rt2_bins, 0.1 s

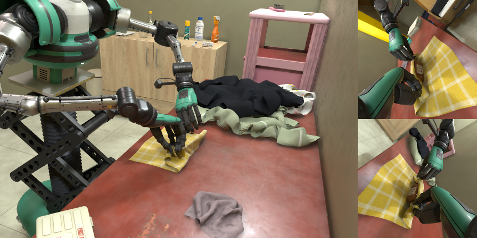R 534 -212 793, 40 -1 -92, 27 96 11, 0, tips 16 45 123, 21 59 126, 4 55 125, -13 51 121, -28 53 109. L 547 -49 789, 39 -6 -92, -7 99 -9, 0, tips 16 -47 122, 21 -58 126, 4 -57 124, -13 -52 122, -28 -54 109. Base. Camera 742 -926 1234, -24 88 -42, 96 28 5

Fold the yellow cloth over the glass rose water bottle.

0 126 126 128 128 128 128 235 127 121 128 128 135 128 128 134 129 128 131 128 128 133 128 127 130 129 128 128 128 230 128 136 129 128 121 129 128 122 129 128 122 128 128 122 128 128 128 128
